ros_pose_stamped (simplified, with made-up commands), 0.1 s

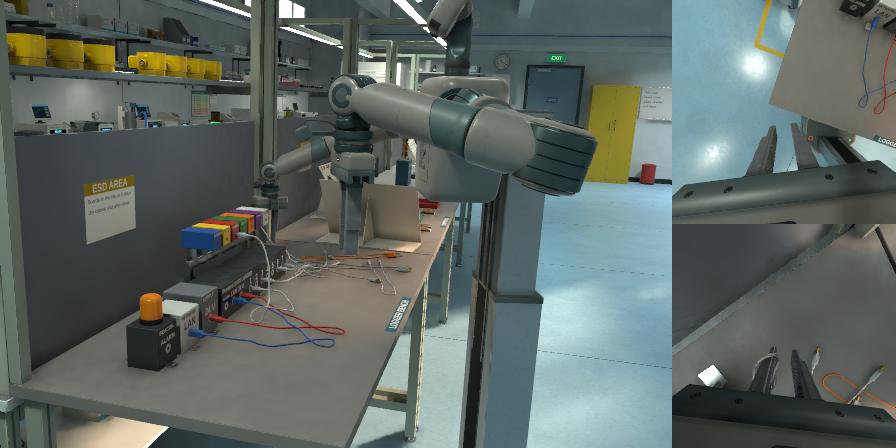R 568 -681 873, 3 -4 -100, -86 -51 0, 27. L 333 496 1149, 0 0 -100, 20 -98 0, 27. Base. Camera 392 1532 1405, -3 -98 -21, -100 3 4
right_pose: {position: {x: 0.5683, y: -0.6805, z: 0.8732}, orientation: {x: 0.869, y: -0.494, z: 0.022, w: 0.013}}
right_gripper: {position: 0.0268}
left_pose: {position: {x: 0.3331, y: 0.4957, z: 1.1494}, orientation: {x: -0.995, y: -0.099, z: 0.000, w: 0.001}}
left_gripper: {position: 0.0267}
base: {forward: 0.0000, left: 0.0000, turn_left: 0.000}

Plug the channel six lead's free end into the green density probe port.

right_pose: {position: {x: 0.5613, y: -0.6721, z: 0.8952}, orientation: {x: 0.869, y: -0.494, z: 0.026, w: 0.012}}
left_pose: {position: {x: 0.3335, y: 0.4956, z: 1.1493}, orientation: {x: -0.995, y: -0.099, z: 0.000, w: 0.001}}
base: {forward: 0.0000, left: -0.0002, turn_left: 0.000}
